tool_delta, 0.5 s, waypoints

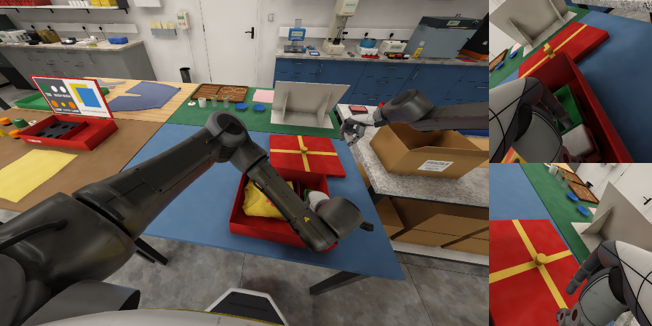R 441 444 563, 1 100 -1, -43 1 90, 11, tips 15 31 134, 17 71 135, 7 47 81, -11 44 71. L 257 571 286, 1 100 1, -14 1 -99, 27, tips 13 -18 134, 16 -74 135, 7 -48 68, -11 -46 60. Base. Head 9 46. Camera 626, 0 72 69, 100 0 0

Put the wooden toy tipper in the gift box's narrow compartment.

R500500500500500500501t500500500i500500500m500500500r500500500 L501500501498500500503t500502499i500499500m500501500r500501500 B500500500 E500500
